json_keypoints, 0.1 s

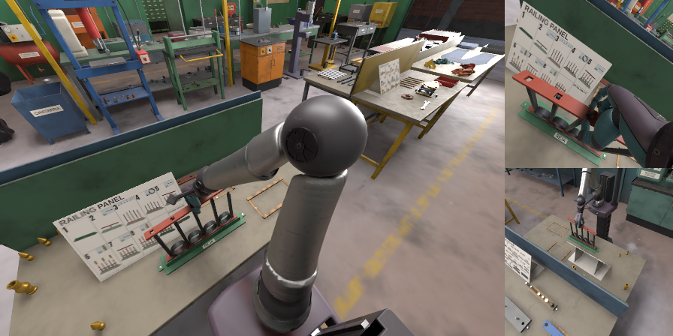R 450 107 267, -9 16 -98, 98 20 -6, 11, tips 19 27 107, 17 66 108, 5 40 64, -10 43 56, -22 42 51. Base. Head -31 45. Camera 12 112 855, 61 -37 -71, -52 -86 0
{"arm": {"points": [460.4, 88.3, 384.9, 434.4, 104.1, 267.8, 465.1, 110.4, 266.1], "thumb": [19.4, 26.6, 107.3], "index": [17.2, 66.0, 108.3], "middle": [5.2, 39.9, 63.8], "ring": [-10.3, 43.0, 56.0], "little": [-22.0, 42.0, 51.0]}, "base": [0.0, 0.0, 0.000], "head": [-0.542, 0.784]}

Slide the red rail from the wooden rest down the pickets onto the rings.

{"arm": {"points": [461.1, 88.1, 380.2, 440.6, 105.0, 262.8, 460.2, 109.0, 261.7], "thumb": [21.2, 49.8, 94.9], "index": [22.6, 43.4, 93.8], "middle": [5.2, 39.8, 63.8], "ring": [-10.4, 43.3, 55.9], "little": [-21.5, 41.8, 51.1]}, "base": [0.2, 0.1, 0.000], "head": [-0.541, 0.785]}
